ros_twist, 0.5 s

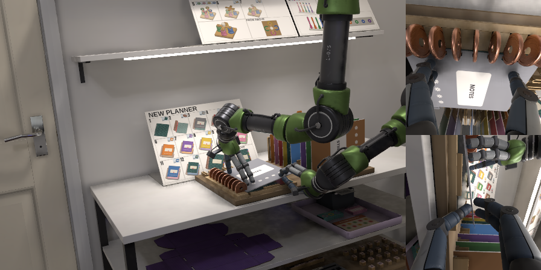R 360 195 841, 99 15 1, -4 16 99, 4, tips 0 -12 144, 12 9 145, -12 10 145. L 489 298 835, -2 -26 -97, 100 -6 -1, 126, tips 0 75 145, 12 -75 146, -12 -74 146. Base. Camera -796 1016 1295, 89 -41 -21, -43 -90 -8

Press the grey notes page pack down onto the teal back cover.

right_twist: {linear: {x: -0.032, y: -0.012, z: 0.090}, angular: {x: -0.13, y: -0.15, z: 0.11}}
right_gripper: {position: 0.004}
right_thumb: {thumb_x: 0.000, thumb_y: 0.000, thumb_z: 0.000}
right_index: {index_x: 0.000, index_y: 0.003, index_z: 0.002}
right_middle: {middle_x: 0.000, middle_y: 0.003, middle_z: 0.002}
left_twist: {linear: {x: 0.001, y: -0.003, z: 0.015}, angular: {x: 0.00, y: 0.00, z: -0.02}}
left_gripper: {position: 0.126}
left_thumb: {thumb_x: 0.000, thumb_y: 0.000, thumb_z: 0.000}
left_index: {index_x: 0.000, index_y: 0.002, index_z: 0.000}
left_middle: {middle_x: 0.000, middle_y: 0.000, middle_z: 0.000}
cmd_vel: {linear: {x: 0.000, y: 0.000}, angular: {z: 0.000}}
